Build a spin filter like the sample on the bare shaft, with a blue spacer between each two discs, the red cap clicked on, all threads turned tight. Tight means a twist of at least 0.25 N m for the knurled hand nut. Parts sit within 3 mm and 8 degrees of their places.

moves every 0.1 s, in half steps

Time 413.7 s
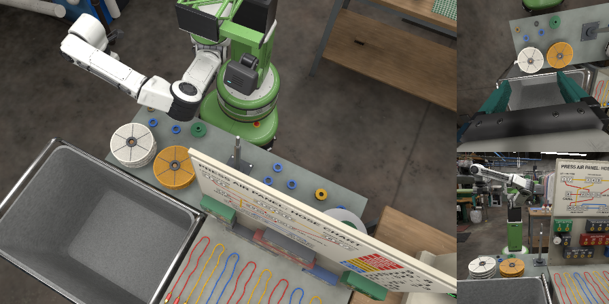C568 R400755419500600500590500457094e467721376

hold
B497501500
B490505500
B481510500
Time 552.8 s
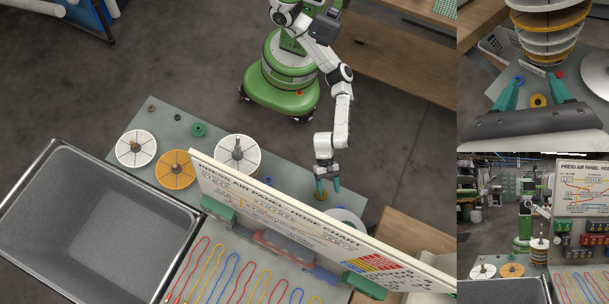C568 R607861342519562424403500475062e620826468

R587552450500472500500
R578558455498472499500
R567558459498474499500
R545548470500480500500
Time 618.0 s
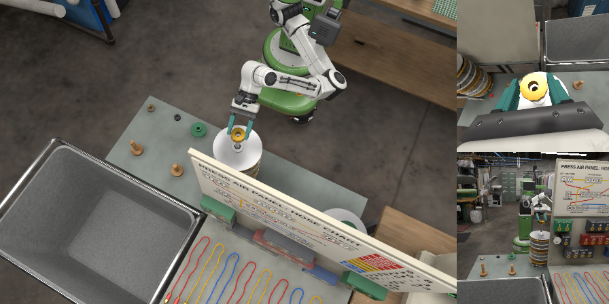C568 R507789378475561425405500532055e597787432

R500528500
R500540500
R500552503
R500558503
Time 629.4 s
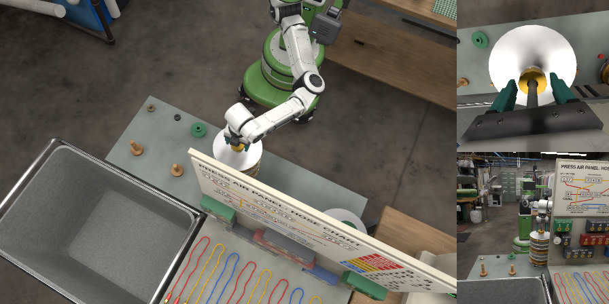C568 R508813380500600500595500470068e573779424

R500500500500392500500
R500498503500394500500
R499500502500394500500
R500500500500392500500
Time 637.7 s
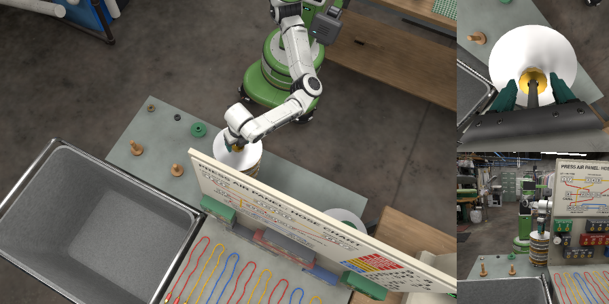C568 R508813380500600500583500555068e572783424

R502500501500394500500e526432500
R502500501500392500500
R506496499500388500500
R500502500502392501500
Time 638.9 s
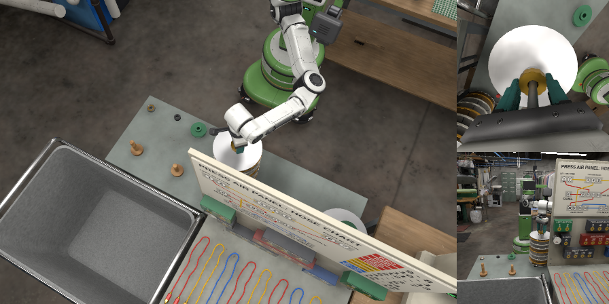C568 R508814380500600500473500596052e574778424

R500500500500524500490
R500500500500564500500
R500500500500596500500
R500500500500606500500
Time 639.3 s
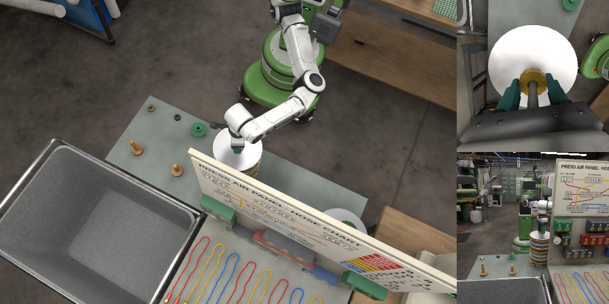C568 R508814380500600500513500599052e574778424

R500498500500608500500
R500498500500608500500
R500498500500608500500
R500498500500606500500
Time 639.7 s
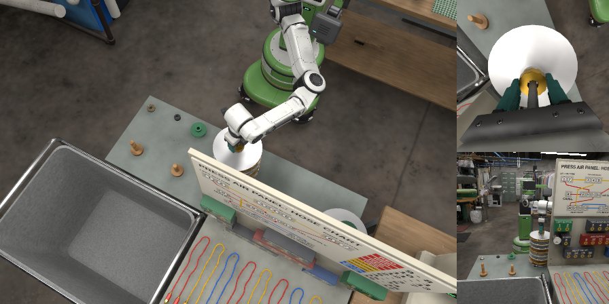C568 R508814380500600500579500561052e574777424

R500498500500606500500
R500498500500608500500
R500498500500608500500
R500498500500608500500
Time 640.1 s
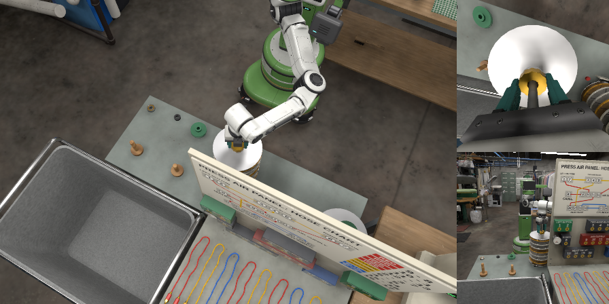C568 R508814380500600500599500488052e574777424

R500498500500608500500
R500498500500608500500
R500498500500608500500
R500498500500608500500
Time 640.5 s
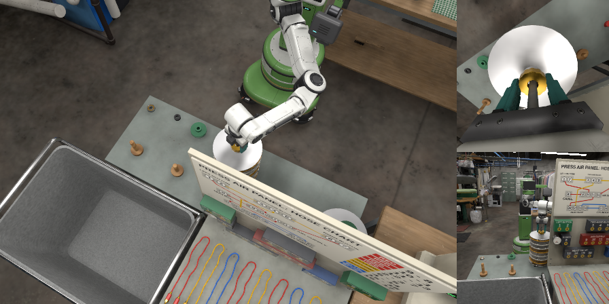C568 R508814380500600500561500421052e574777424

R500498500500608500500
R500496500500608500500
R500496500500606500500
R500496500500606500500
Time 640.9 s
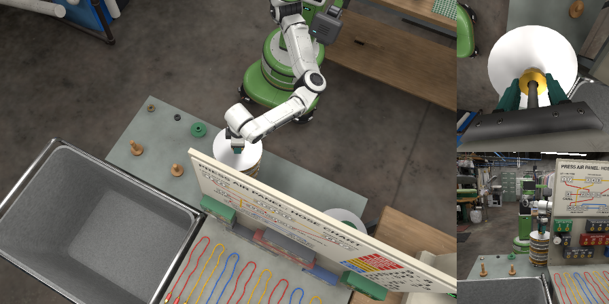C568 R508814380500600500488500401052e574777424

R500496500500608500500
R500496500500608500500
R500496500500608500500
R500496500500608500500
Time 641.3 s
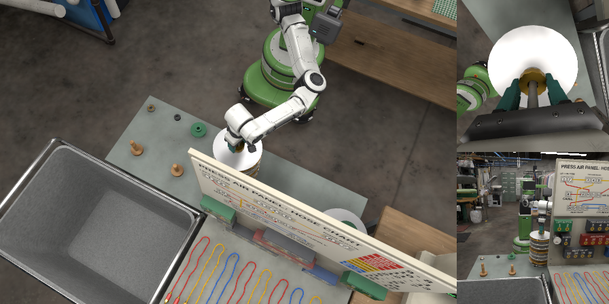C568 R508814380500600500421500439052e574777424

R500496500500608500500
R500496500500608500500
R500496500500608500500
R500496500500608500500
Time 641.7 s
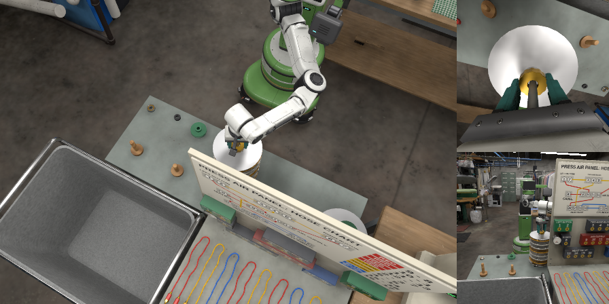C568 R508814380500600500401500513052e574777424

R500496500500584500500
R500496500500542500500
hold
hold
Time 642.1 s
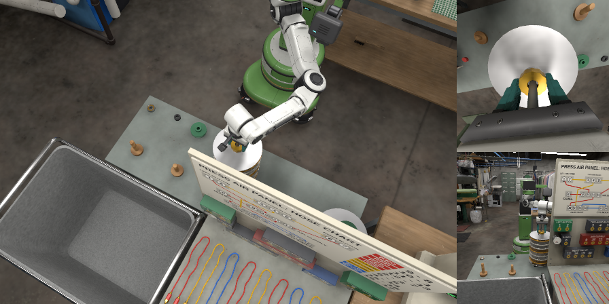C568 R508814380500600500413500549052e574777424

hold
hold
R500494500
R500492500
hold
hold
R500492500499500502516
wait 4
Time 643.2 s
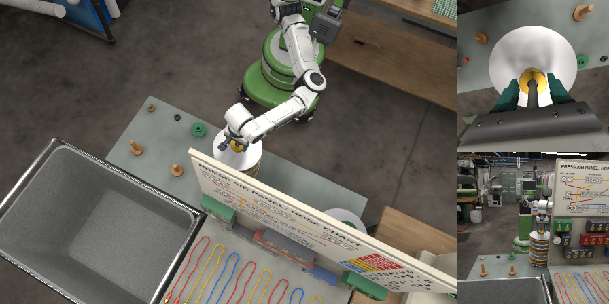C568 R508813380499600500413500549063e574776424

hold
hold
hold
R500500500500476500500e503484500
R500500500500436500500
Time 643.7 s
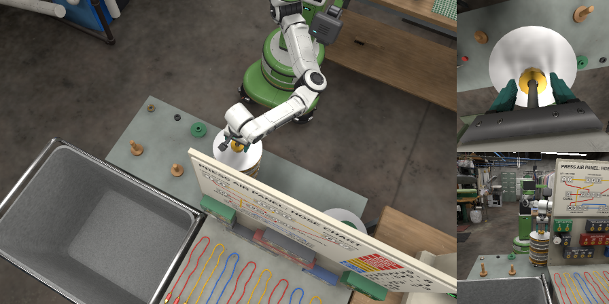C568 R508813380499600500410499543068e575775424

R502498501500404500500
R499500502500394500500
R499500502501392498500
R500500500500392500500
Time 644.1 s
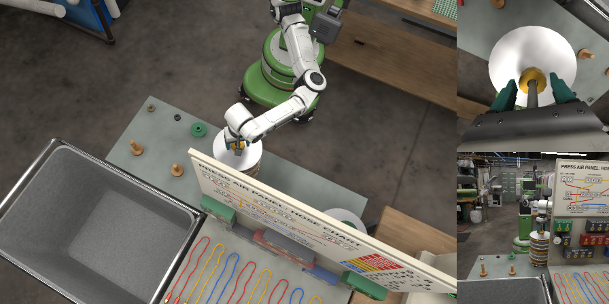C568 R508813380500600500404500472068e574776424

R502500501500392500500
R502498501500394500500
R500498500500394500500
R500500500500392500500
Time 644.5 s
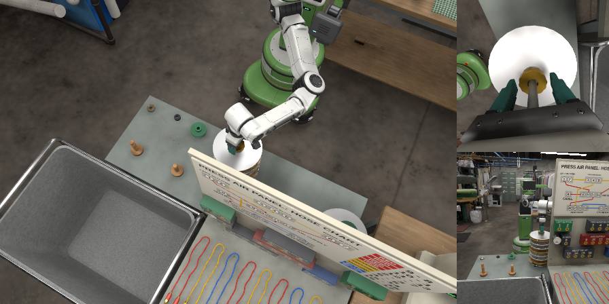C568 R508813380500600500452500412068e573779424

R500500500500392500500
R500500500500392500500
R499498502500392500500
R499498502500394500500
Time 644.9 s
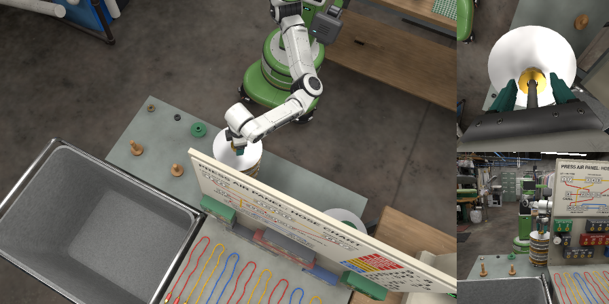C568 R508813380500600500528500404068e572783424

R500500500500394500500
R502500501500392500500e526430500
R500500500500392500500
R506496499502388501500
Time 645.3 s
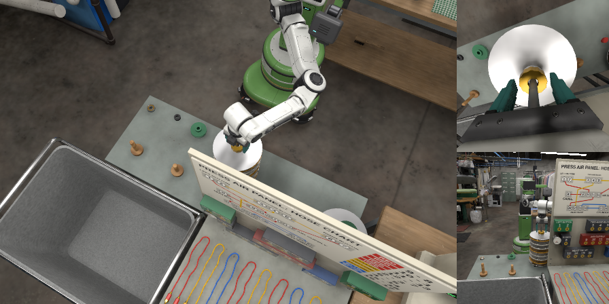C568 R508813380501600499587499451068e574775424

R500502500502390501500
R500498500500392500500
R500498500500392500500
R500500500500394500500
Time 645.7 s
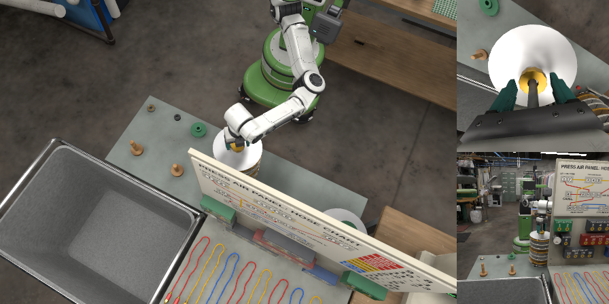C568 R508813380500600500596500528068e573778424

R502500501500394500500
R499500502499392502500
R500498500500392500500
R500498500500392500500
